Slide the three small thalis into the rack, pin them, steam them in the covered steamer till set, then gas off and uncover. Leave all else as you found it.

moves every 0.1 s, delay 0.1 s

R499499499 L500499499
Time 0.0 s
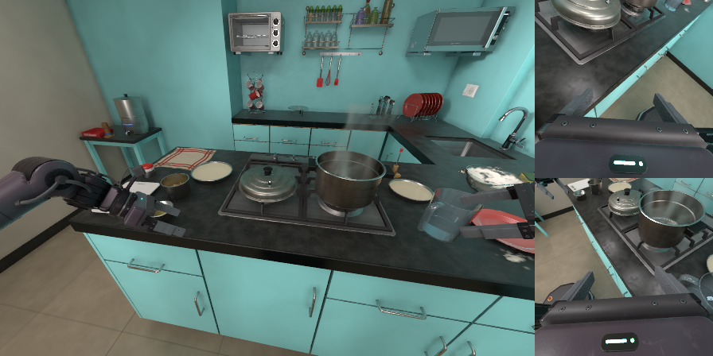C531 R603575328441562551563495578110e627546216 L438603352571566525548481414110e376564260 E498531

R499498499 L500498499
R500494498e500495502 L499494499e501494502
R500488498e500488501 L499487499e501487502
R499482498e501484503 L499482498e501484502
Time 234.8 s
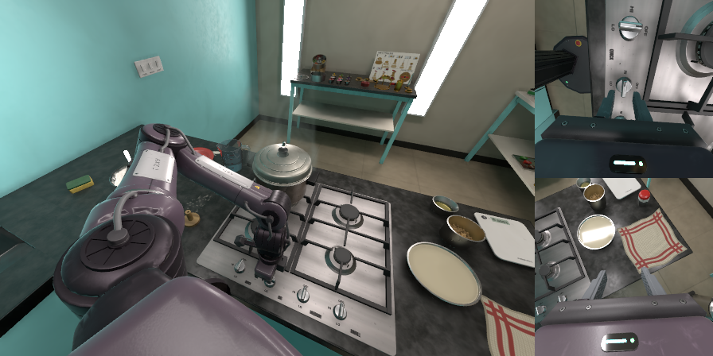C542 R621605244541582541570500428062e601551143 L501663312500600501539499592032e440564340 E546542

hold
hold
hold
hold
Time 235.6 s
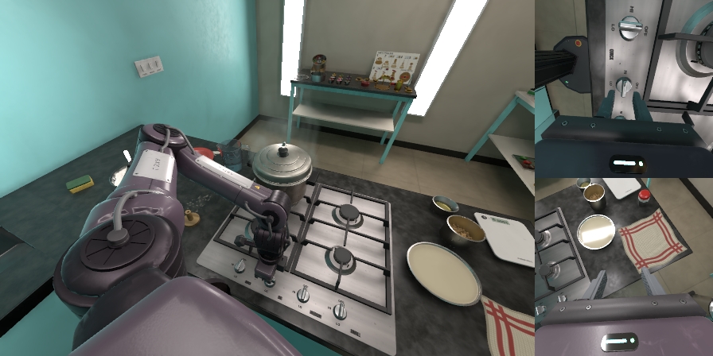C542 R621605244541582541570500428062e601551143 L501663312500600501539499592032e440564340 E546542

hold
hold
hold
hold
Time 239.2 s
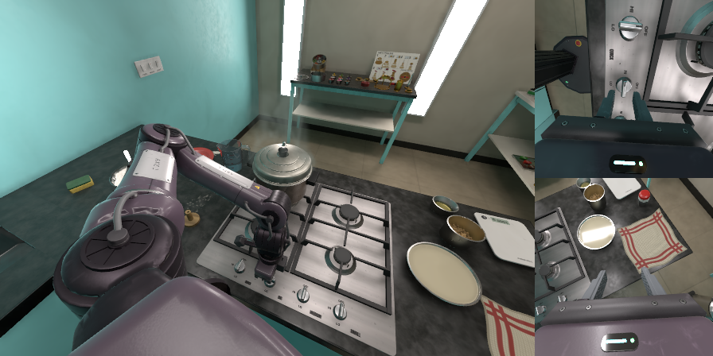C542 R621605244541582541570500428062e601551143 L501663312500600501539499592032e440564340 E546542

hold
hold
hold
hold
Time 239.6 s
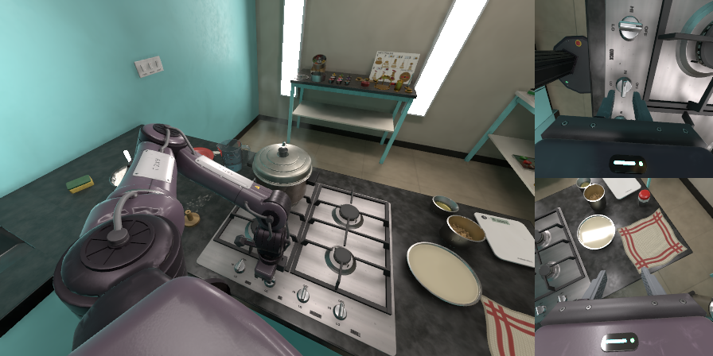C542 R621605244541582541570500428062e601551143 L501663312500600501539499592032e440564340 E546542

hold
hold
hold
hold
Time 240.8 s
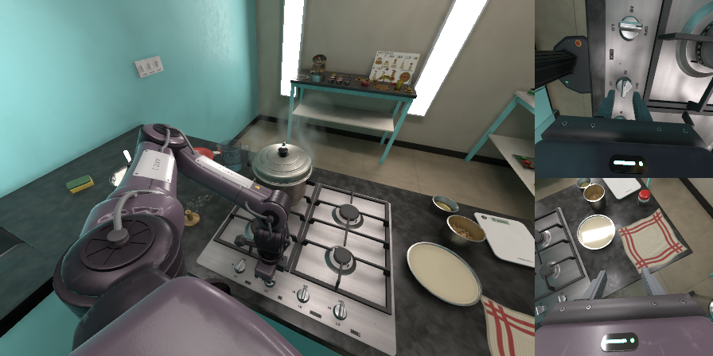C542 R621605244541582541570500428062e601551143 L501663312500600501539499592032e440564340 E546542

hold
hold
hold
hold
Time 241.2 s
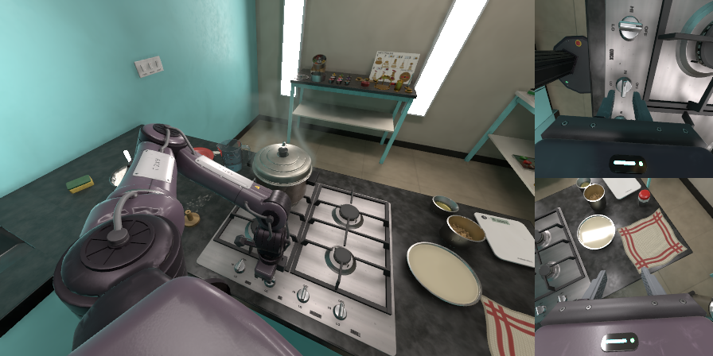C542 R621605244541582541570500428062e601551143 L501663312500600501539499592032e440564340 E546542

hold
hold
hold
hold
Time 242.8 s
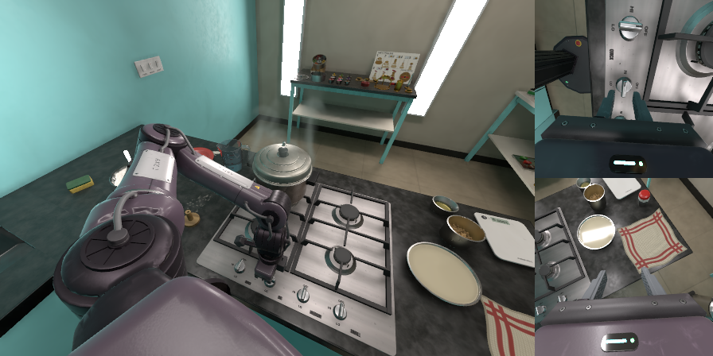C542 R621605244541582541570500428062e601551143 L501663312500600501539499592032e440564340 E546542

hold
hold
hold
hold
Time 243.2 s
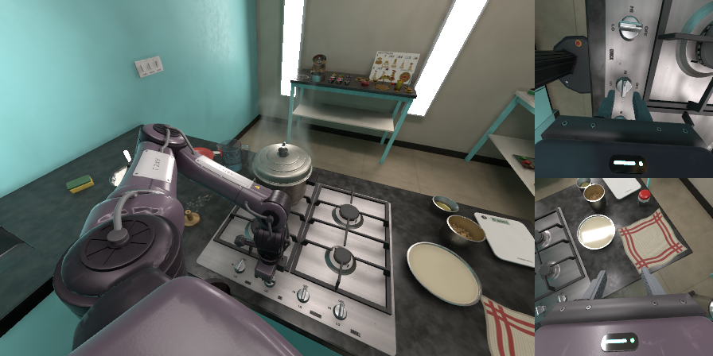C542 R621605244541582541570500428062e601551143 L501663312500600501539499592032e440564340 E546542

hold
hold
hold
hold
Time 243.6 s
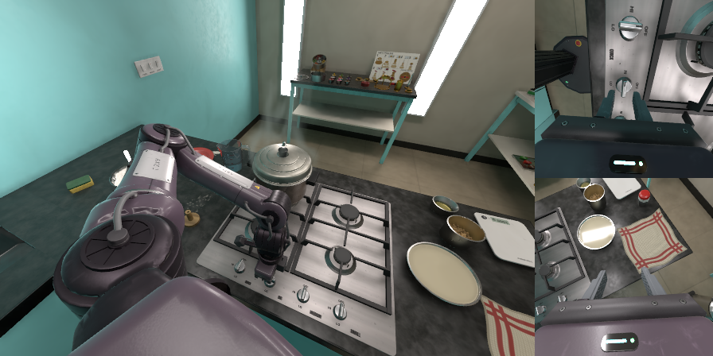C542 R621605244541582541570500428062e601551143 L501663312500600501539499592032e440564340 E546542

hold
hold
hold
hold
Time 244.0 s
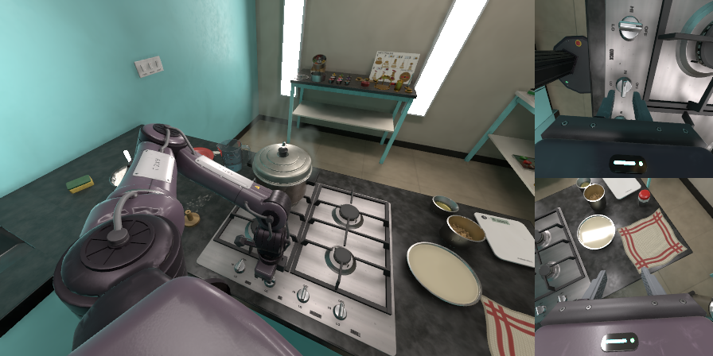C542 R621605244541582541570500428062e601551143 L501663312500600501539499592032e440564340 E546542

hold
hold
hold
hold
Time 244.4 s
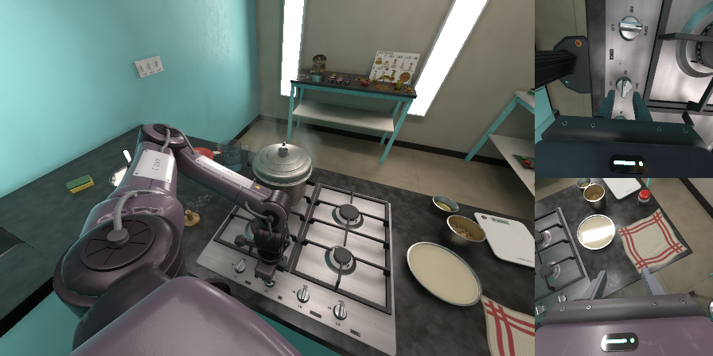C542 R621605244541582541570500428062e601551143 L501663312500600501539499592032e440564340 E546542

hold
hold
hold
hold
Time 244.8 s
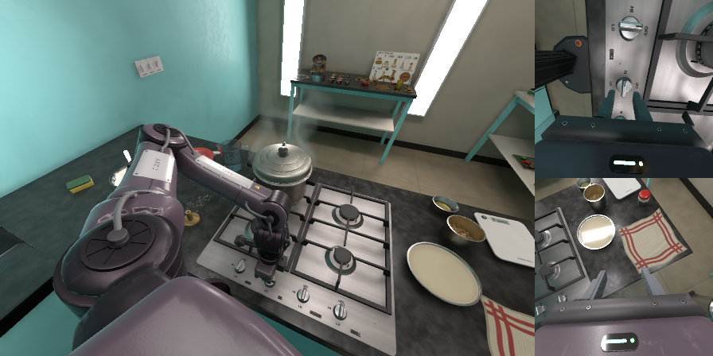C542 R621605244541582541570500428062e601551143 L501663312500600501539499592032e440564340 E546542

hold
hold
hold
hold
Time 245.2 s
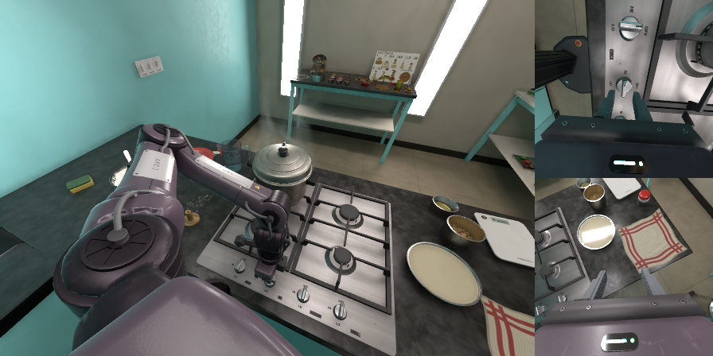C542 R621605244541582541570500428062e601551143 L501663312500600501539499592032e440564340 E546542

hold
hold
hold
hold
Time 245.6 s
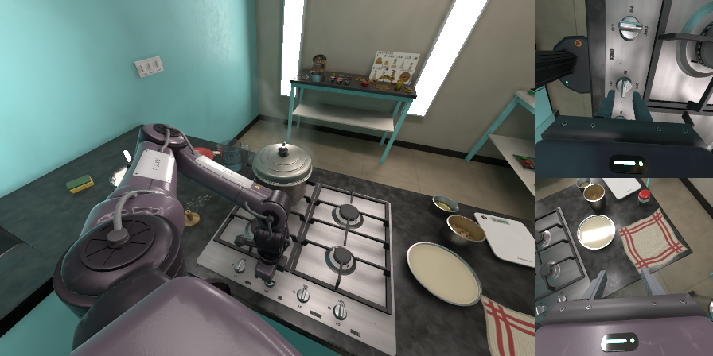C542 R621605244541582541570500428062e601551143 L501663312500600501539499592032e440564340 E546542

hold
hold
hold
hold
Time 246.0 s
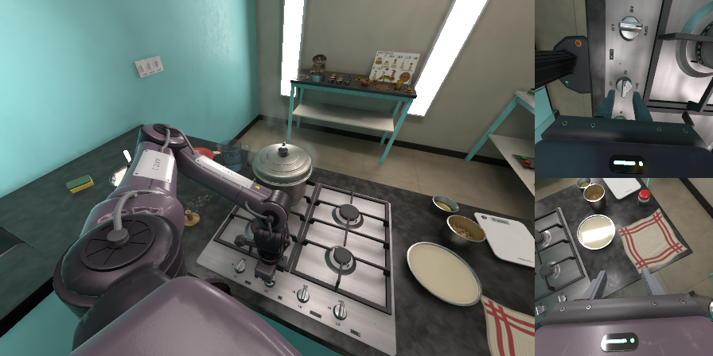C542 R621605244541582541570500428062e601551143 L501663312500600501539499592032e440564340 E546542

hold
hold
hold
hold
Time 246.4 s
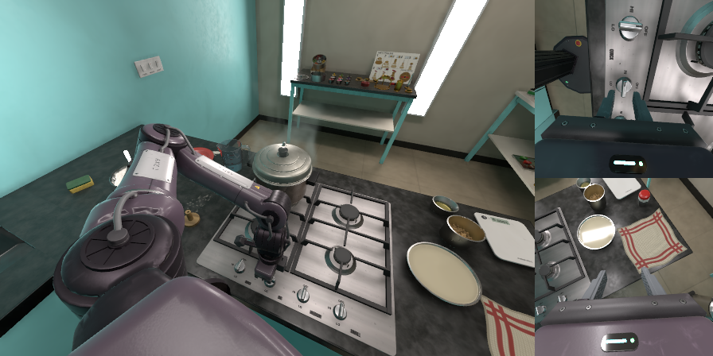C542 R621605244541582541570500428062e601551143 L501663312500600501539499592032e440564340 E546542

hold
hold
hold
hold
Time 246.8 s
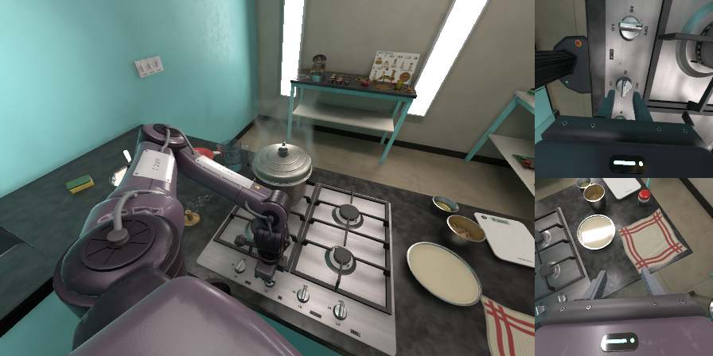C542 R621605244541582541570500428062e601551143 L501663312500600501539499592032e440564340 E546542

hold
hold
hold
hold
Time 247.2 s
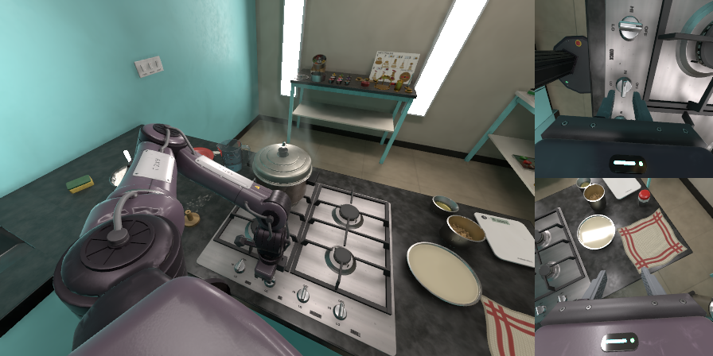C542 R621605244541582541570500428062e601551143 L501663312500600501539499592032e440564340 E546542

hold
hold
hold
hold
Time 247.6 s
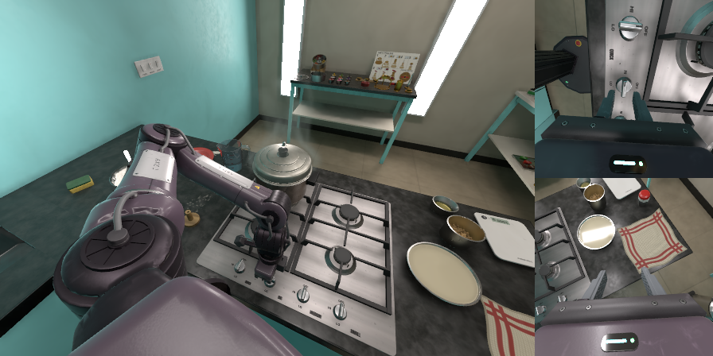C542 R621605244541582541570500428062e601551143 L501663312500600501539499592032e440564340 E546542

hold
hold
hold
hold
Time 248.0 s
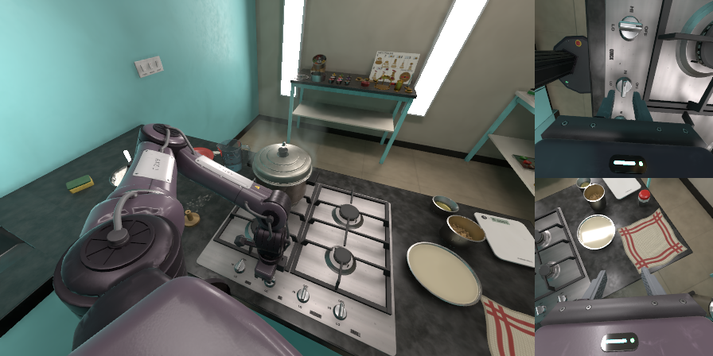C542 R621605244541582541570500428062e601551143 L501663312500600501539499592032e440564340 E546542

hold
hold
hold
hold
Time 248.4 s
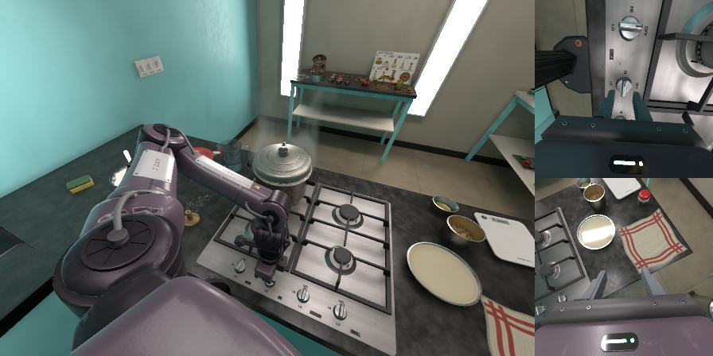C542 R621605244541582541570500428062e601551143 L501663312500600501539499592032e440564340 E546542

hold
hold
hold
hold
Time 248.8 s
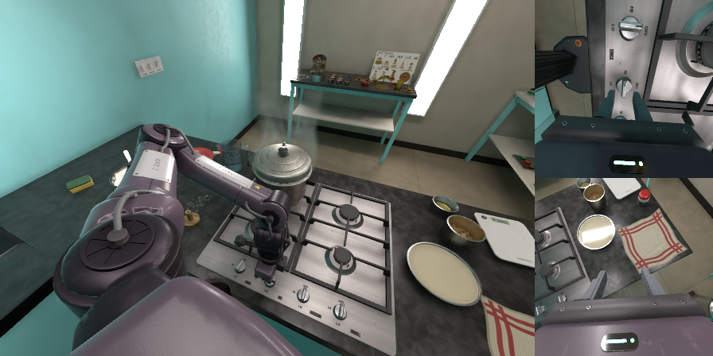C542 R621605244541582541570500428062e601551143 L501663312500600501539499592032e440564340 E546542

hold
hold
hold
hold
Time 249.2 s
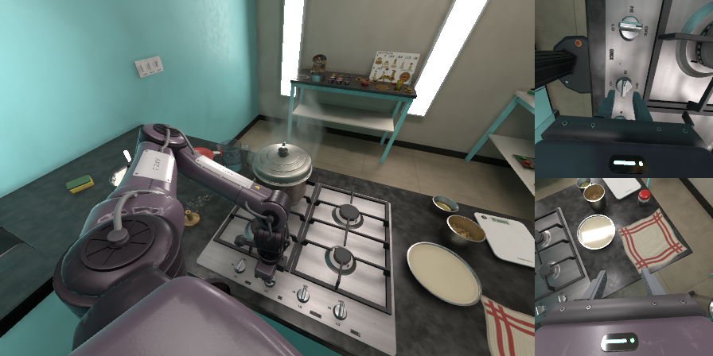C542 R621605244541582541570500428062e601551143 L501663312500600501539499592032e440564340 E546542

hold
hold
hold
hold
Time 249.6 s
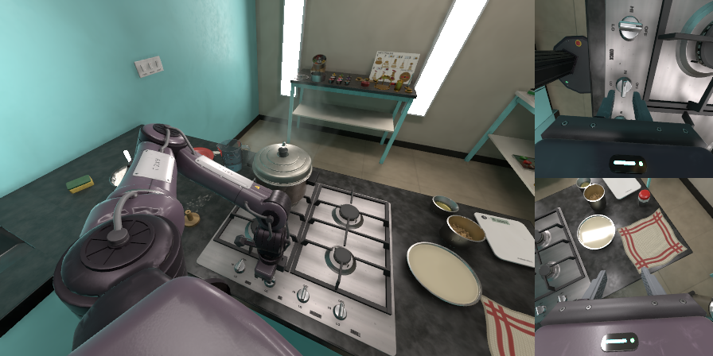C542 R621605244541582541570500428062e601551143 L501663312500600501539499592032e440564340 E546542

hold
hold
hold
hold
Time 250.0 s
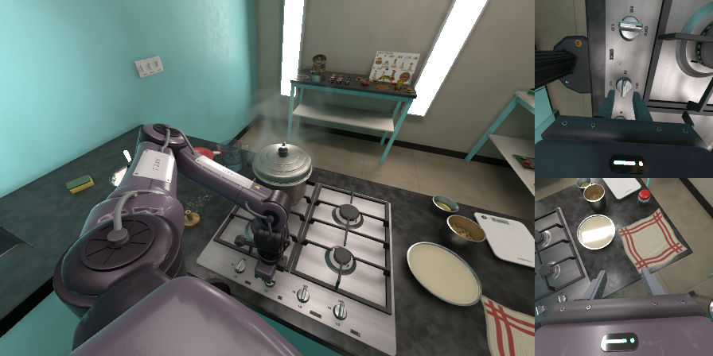C542 R621605244541582541570500428062e601551143 L501663312500600501539499592032e440564340 E546542

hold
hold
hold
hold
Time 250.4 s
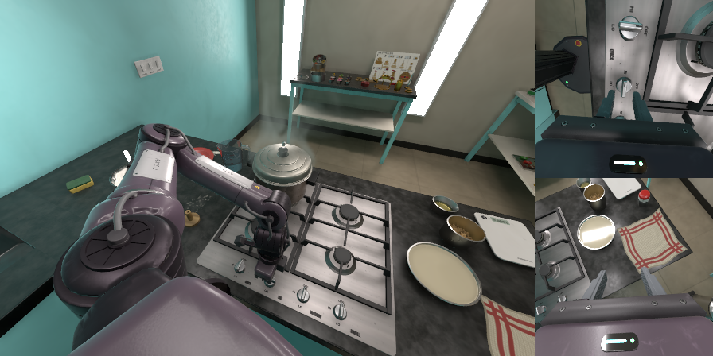C542 R621605244541582541570500428062e601551143 L501663312500600501539499592032e440564340 E546542

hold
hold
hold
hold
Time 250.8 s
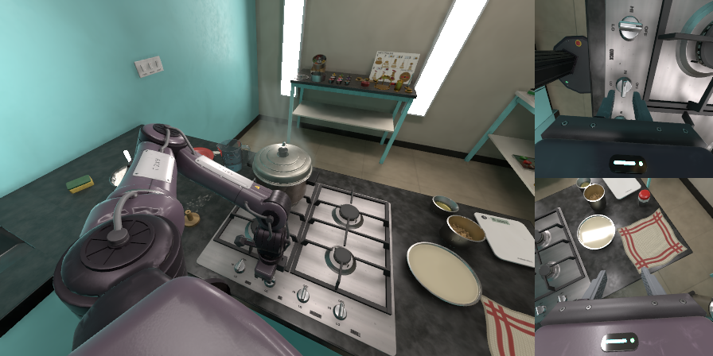C542 R621605244541582541570500428062e601551143 L501663312500600501539499592032e440564340 E546542

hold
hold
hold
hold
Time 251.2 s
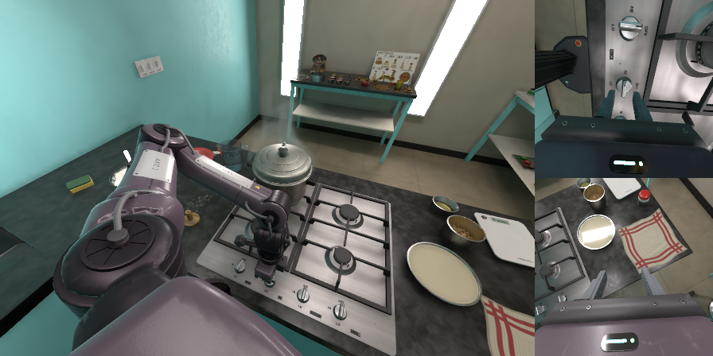C542 R621605244541582541570500428062e601551143 L501663312500600501539499592032e440564340 E546542

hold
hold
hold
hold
